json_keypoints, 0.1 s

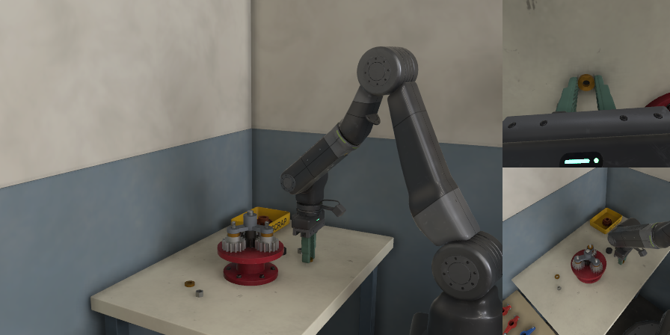R 454 -205 813, 0 0 -100, 12 99 0, 24. Base. Camera 103 1085 1347, 36 -91 -21, -93 -37 -1
{"arm": {"points": [453.7, -204.7, 933.2, 451.0, -226.9, 813.3, 456.4, -183.5, 813.1]}, "base": [0.0, 0.0, 0.000]}

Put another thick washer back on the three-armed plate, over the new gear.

{"arm": {"points": [454.6, -204.3, 938.4, 453.3, -214.7, 818.5, 455.7, -194.7, 818.4]}}
